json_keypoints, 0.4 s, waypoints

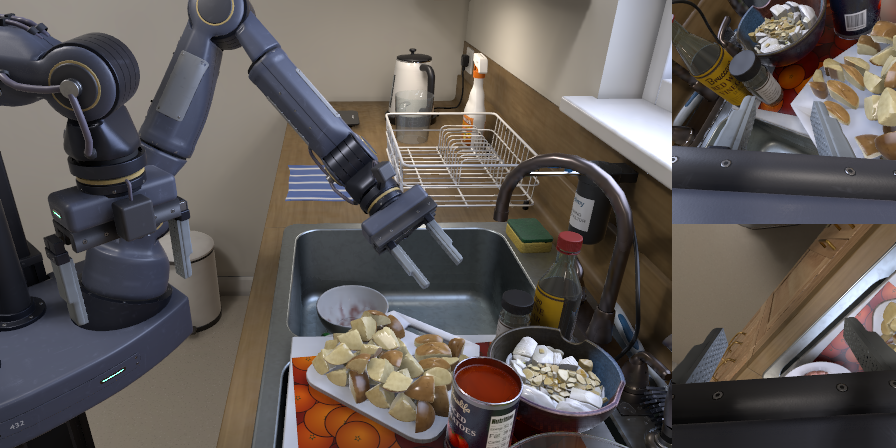R 375 39 406, 0 0 -100, 0 100 0, 110. L 499 442 305, 85 -5 -52, -33 -83 -45, 51. Camera 877 -165 735, -62 64 -45, 72 70 0
{"right": {"points": [375.4, 39.3, 526.5, 375.3, -25.9, 406.6, 375.2, 104.1, 406.4]}, "left": {"points": [397.1, 448.0, 367.3, 487.8, 412.1, 288.9, 511.1, 471.2, 321.0]}}

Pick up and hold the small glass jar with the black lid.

{"right": {"points": [375.3, 39.2, 526.5, 375.3, -25.9, 406.6, 375.1, 104.1, 406.5]}, "left": {"points": [415.6, 445.7, 333.0, 525.0, 421.2, 277.3, 524.4, 491.1, 290.8]}}
